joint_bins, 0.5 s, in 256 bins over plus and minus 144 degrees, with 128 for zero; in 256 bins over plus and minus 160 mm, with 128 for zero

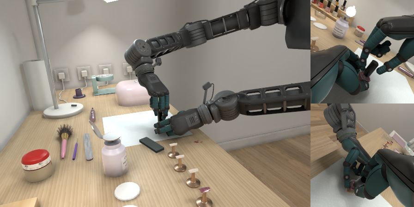R joints 69 44 -73 61 112 -72 -76, 620 -287 805, 0 0 -100, 12 99 0, 15, tips 15 25 124, 15 68 126, 6 43 74, -10 40 66. L joints 49 -12 -75 46 -15 -21 139, 618 -283 764, 18 -87 -45, -98 -20 0, 21, tips 14 -30 124, 23 -66 125, 6 -66 125, -10 -43 55. Torso joints 333. Base. Camera 1034 249 1067, -56 -76 -31, -79 61 -5

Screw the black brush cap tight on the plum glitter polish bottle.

128 129 128 130 127 130 131 15 127 132 128 128 122 129 128 128 128 128 128 128 128 128 128 128 128 128 128 18 128 128 128 128 128 128 128 128 128 128 128 128 128 128 128 128
